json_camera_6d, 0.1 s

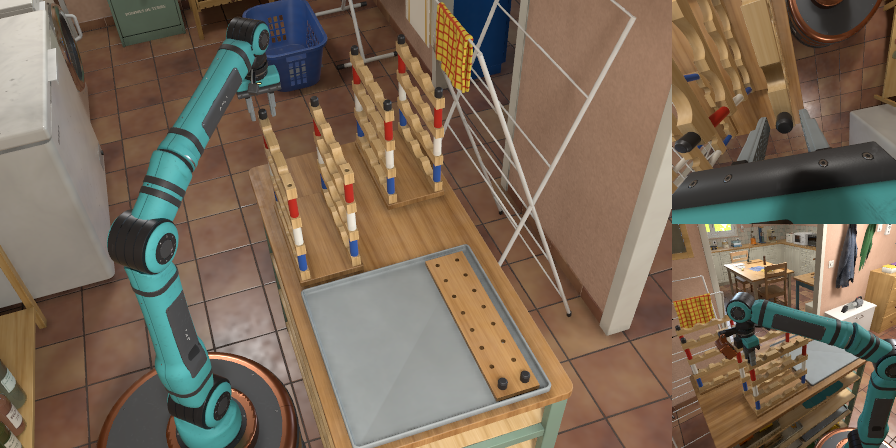R -189 -287 1848, 8 70 71, -96 26 -14, 42. Base. Camera 2300, -8 -70 -71
{"arm": {"position": [-0.189, -0.287, 1.848], "rotation": [0.278, 0.671, -0.687, -0.957, 0.256, -0.137], "gripper": 0.042}, "base": [0.000, 0.000, 0.000]}

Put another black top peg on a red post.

{"arm": {"position": [-0.191, -0.300, 1.832], "rotation": [0.278, 0.670, -0.688, -0.957, 0.256, -0.137], "gripper": 0.042}, "base": [0.000, 0.000, 0.000]}
